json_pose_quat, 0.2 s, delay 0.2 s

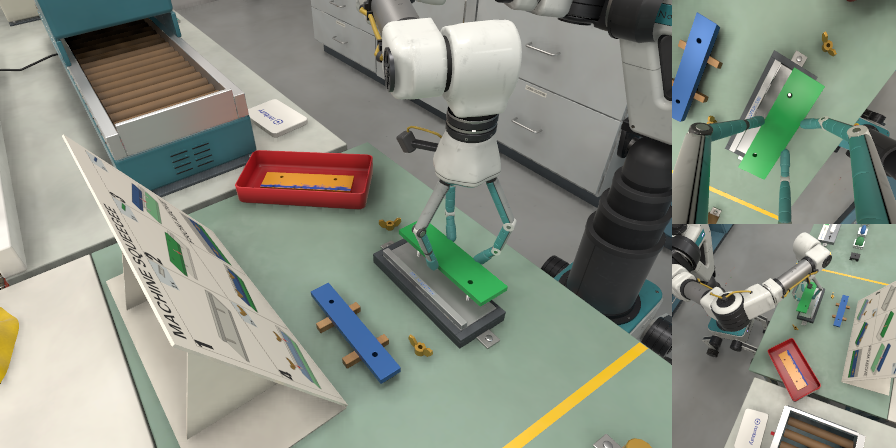R 578 -41 911, 0 0 -100, -99 12 0, 58, tips 0 -40 199, 28 18 199, -28 18 199. Camera 1009 277 1427, -43 -62 -66, -78 62 -7
{"arm": {"position": [0.578, -0.041, 0.911], "rotation": [0.003, -0.665, 0.747, 0.000], "gripper": 0.058, "thumb": [0.000, -0.040, 0.199], "index": [0.028, 0.018, 0.199], "middle": [-0.028, 0.018, 0.199]}}

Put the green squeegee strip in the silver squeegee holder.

{"arm": {"position": [0.577, -0.041, 0.905], "gripper": 0.043, "thumb": [0.000, -0.029, 0.198], "index": [0.024, 0.011, 0.197], "middle": [-0.022, 0.010, 0.198]}}
